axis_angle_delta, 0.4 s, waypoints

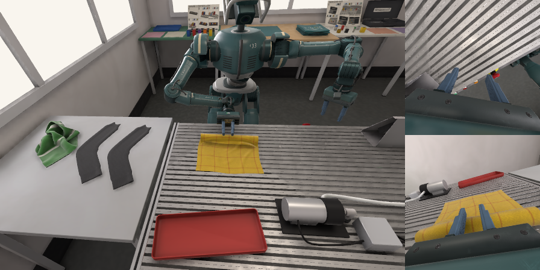R 491 -56 57, 99 -1 -15, -1 -100 0, 30. L 417 412 115, 6 5 -100, -74 -66 -8, 62. Base. Camera 1173 -95 646, -74 -9 -66, -9 100 -4

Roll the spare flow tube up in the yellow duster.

right position: 0.0 0.1 -0.9
base: 0.0 0.0 0.0
